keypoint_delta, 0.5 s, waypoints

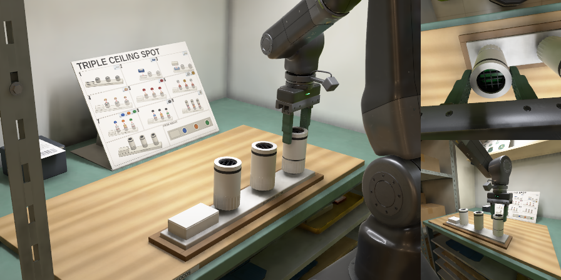R 208 437 1177, 0 100 0, -70 0 -71, 55. Base. Camera 574, 1 36 93, 100 -1 0

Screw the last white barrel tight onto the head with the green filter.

R500502500429500534571500465 B500500500
